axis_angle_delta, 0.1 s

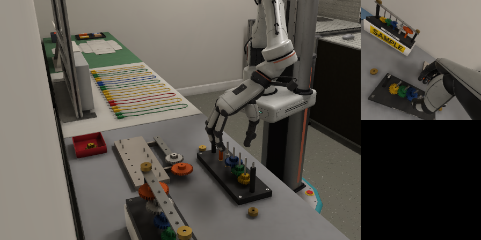R 619 376 926, 2 -2 -100, 91 -42 3, 62, tips 21 25 176, 30 108 178, 6 109 178, -18 109 173, -39 112 155. Base. Camera 1369 1073 1452, -56 -72 -40, -78 63 -3

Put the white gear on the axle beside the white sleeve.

position: 0.9 -2.0 2.8; rotation: -0.17 0.23 0.96 0.5; gripper: 6.6; thumb: 0.0 -0.2 0.0; index: 0.0 0.2 0.0; middle: 0.0 0.1 0.0; ring: 0.0 0.2 0.0; little: 0.0 0.0 0.0
base: 0.0 0.0 0.0
